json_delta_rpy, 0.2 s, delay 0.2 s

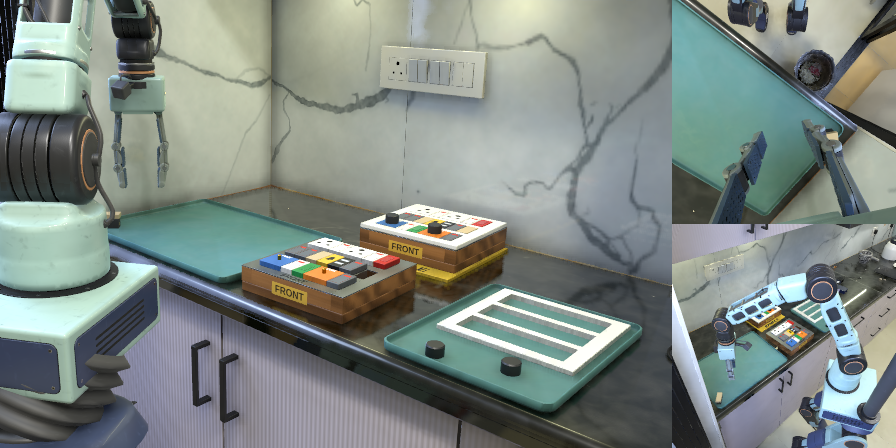R 502 111 121, 0 -1 -100, -37 93 0, 56. Base. Camera -719 -489 421, 94 18 -28, 19 -98 3

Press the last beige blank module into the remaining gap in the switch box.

{"arm": {"position": {"x": 11.6, "y": 27.8, "z": -0.1}, "rotation": {"roll": 0.0, "pitch": 0.4, "yaw": -1.8}}}
